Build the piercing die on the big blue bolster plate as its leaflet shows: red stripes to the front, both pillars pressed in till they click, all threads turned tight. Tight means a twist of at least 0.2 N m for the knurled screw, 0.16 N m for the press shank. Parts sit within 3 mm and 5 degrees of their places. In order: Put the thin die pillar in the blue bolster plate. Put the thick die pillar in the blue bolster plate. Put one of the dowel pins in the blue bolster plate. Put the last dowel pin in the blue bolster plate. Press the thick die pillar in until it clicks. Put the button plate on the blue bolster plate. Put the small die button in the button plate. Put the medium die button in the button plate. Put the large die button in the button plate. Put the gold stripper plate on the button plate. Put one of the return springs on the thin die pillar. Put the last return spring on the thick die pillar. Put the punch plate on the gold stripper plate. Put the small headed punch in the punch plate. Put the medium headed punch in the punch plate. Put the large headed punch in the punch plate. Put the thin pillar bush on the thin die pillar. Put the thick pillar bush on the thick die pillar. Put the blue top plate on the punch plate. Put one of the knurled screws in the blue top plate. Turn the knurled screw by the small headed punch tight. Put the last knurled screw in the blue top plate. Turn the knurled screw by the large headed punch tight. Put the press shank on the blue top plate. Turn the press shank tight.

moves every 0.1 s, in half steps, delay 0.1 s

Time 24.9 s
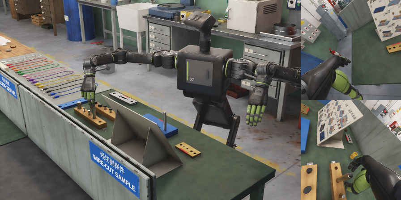C524 R415697703500600500498500400040t515519624i524574626m506574625r490540566l479539559e449658793 L609676607500600500549500587096t515512623i521394624m504394625r487393622l472396602e682654665

hold
hold
R500498500
R500498500502500501500
hold
hold
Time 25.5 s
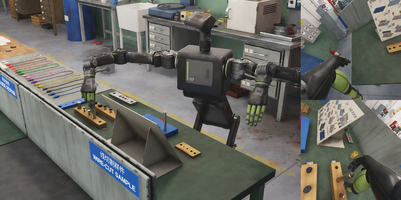C524 R415698703500600500498500400040t515519624i524574626m506574625r490540566l479539559e449658792 L609676607500600500549500587096t515512623i521394624m504394625r487393622l472396602e682654665

Rt500505500i500494500m500495500
hold
Rt500505500i500494500m500495500
Rt500504500i500494500m500495500
R502498501t500504500i500494500m500495500
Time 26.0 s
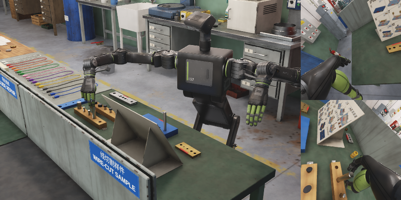C524 R414698703500600500498500400029t515524624i524568626m506569625r490540566l479539559e449658792 L609676607500600500549500587096t515512623i521394624m504394625r487393622l472396602e682654665

Rt500504500i500494500m500495500
Rt500504500i500494500m500495500
Rt500505500i500494500m500495500
Rt500505500i500494500m500495500
Rt499500500i500498499m500495500
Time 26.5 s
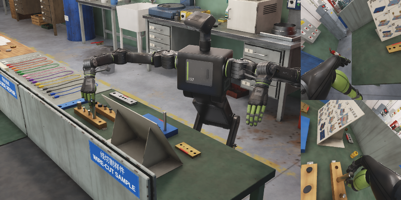C524 R415698703500600500498500400015t515530625i524559626m506560625r490540566l479539559e449658792 L609676607500600500549500587096t515512623i521394624m504394625r487393622l472396602e682654665

Ri499499499m500495500
Rt500507498i499495498m500498499
Rt501516496i498492498m500497498r500500497l500501498
Rt502519495i498491498m500496497l501500497
Rt502517495m500495497r500500497l501500497
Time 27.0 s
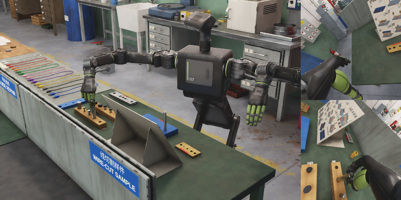C524 R415698703500600500498500400012t515531624i524558626m506558625r490540565l479539558e449658792 L609676607500600500549500587096t515512623i521394624m504394625r487393622l472396602e682654665

Ri498490497m499494497r500500497l501500498
Rm499493497r500500497l500500498
Ri498489496r500500497l500500498
Rt502516495r500500497l500500498
R502496501t502517495l500501498
R502484501t502518494r500501497l500501498
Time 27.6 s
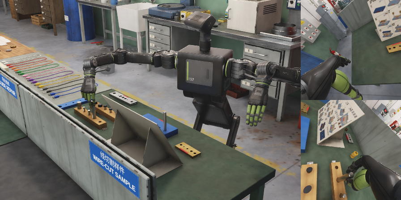C524 R415698703500600500498500400012t515531625i524558626m506558625r490540559l479540553e449658792 L609676607500600500549500587096t515512623i521394624m504394625r487393622l472396602e682654665

R502468501
R502450501t503520493i498488495m500492496l500501499
R506440501t503521493r500501499l500501499
R524448501500494500500
R546462499500490500500r500501499l500501499
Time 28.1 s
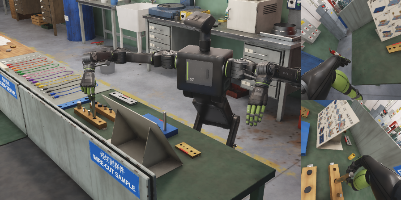C524 R417687703500600500500500400011t515531624i525557626m506558625r490542557l478541551e449657791 L609676607500600500549500587096t515512623i521394624m504394625r487393622l472396602e682654665

R571476498500484500500
R591482497499480502500
R601490496500478500500e507494517
R601494496501478498500e506494510
R599496495500478500500e504498506
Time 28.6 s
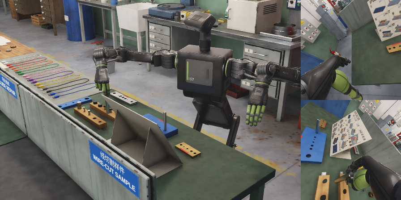C524 R440683702499600500518500402011t515531624i525557626m506558625r490542556l478542551e450656795 L609676607500600500549500587096t515512623i521394624m504394625r487393622l472396602e683654665

R599498495500480500500e502500501
R599498495501480498500e499498497
R599500495499478497500
R598504494498478499500
R595506495500480500500
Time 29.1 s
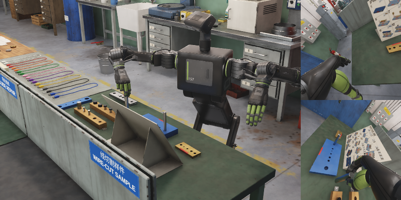C524 R467684700499600499537500407011t515531624i525557626m506558625r490542556l478542551e449655794 L609676607500600500549500587096t515512623i521394624m504394625r487393622l472396602e683654665

R583510495501482498500
R567514496501484498500t504521493i496488496r499501500
R543514500500490500500
R521512502500494500500
R508506502
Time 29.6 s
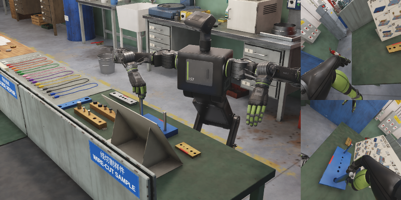C524 R483689699499600500549500413011t515532624i524558626m506558625r489543556l478542551e448656789 L609676607500600500549500587096t515512623i521394624m504394625r487393622l472396602e683654665

R502500501
hold
hold
hold
hold
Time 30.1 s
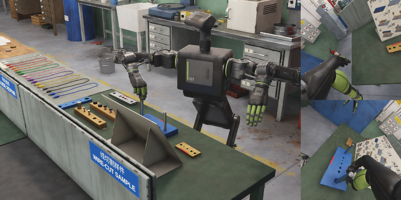C524 R483689699500600500549500413011t515532624i524558626m506558625r489543556l478542551e448656789 L609676607500600500549500587096t515512623i521394624m504394625r487393622l472396602e683654665

R499498502
hold
R499496502
hold
hold
hold
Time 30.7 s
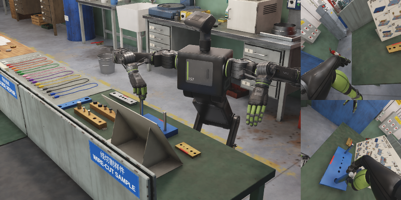C524 R483689699500600500549500413011t515532624i524558626m506558625r489543556l478542551e448656789 L609676607500600500549500587096t515512623i521394624m504394625r487393622l472396602e683654665

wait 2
R500498500498500499500
R500500500497500496500
R499502502498500495500
R499502502498500495500
R500502500500500496500
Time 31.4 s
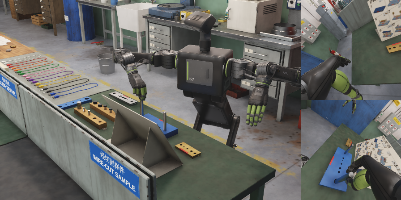C524 R483690698503600499549497413011t515532624i524558626m506558625r489543556l478542551e448657791 L609676607500600500549500587096t515512623i521394624m504394625r487393622l472396602e683654665

R502504501
R502506501
R501506503
R499506502
R499508502
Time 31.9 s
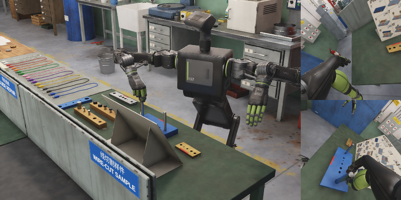C524 R483692698504600499549497413011t515532624i524558626m506558625r489543556l478542551e448657791 L609676607500600500549500587096t515512623i521394624m504394625r487393622l472396602e683654665

R499508502
R502506501
R502506501
R500506500
R499506502
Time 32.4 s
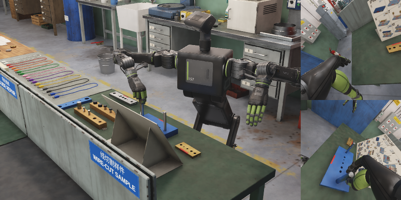C524 R483695698504600499549497413011t515532624i524558626m506558625r489543556l478542551e448658791 L609676607500600500549500587096t515512623i521394624m504394625r487393622l472396602e683654665

R501506503
R501504503
hold
hold
R500502500t504527490i496483493m499489495
R500506500t504528488m499488494
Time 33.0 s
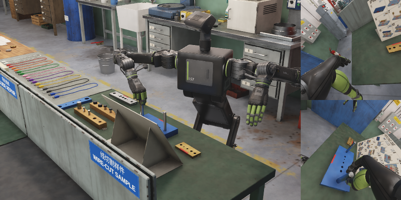C524 R483697698504600499549497413011t515532624i524558626m506558625r489543556l478542551e449658791 L609676607500600500549500587096t515512623i521394624m504394625r487393622l472396602e683654665

R499510502
R499514502i497482492
R499518502
R498522504
R498524504
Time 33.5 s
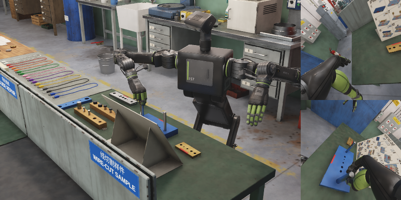C524 R483697698504600498549496413010t516532624i524557626m505557624r489543556l478542551e449658792 L609676607500600500549500587096t515512623i521394624m504394625r487393622l472396602e683654665

Rt503529489i497484494
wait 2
R497518501t501515496i497493498m500495498
R497514501t500499500i499501500m500499500
Rt500498500i499502500m500502500
R497512501t500496500i500504499m500504500
